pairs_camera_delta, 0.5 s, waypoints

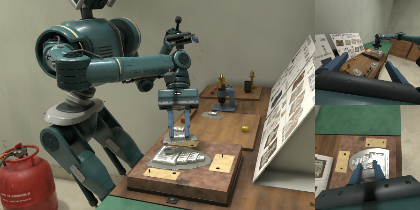R 59 77 854, 0 96 -29, -99 3 10, 31. L 110 -266 1350, 14 36 -92, -97 22 -6, 110. Base. Camera 448, -7 -95 -31

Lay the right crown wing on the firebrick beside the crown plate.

R: position x=-33 y=+27 z=-36 rotation rx=+1.0 ry=+15.7 rz=+5.5 grip=-31 | L: position x=+0 y=+0 z=+0
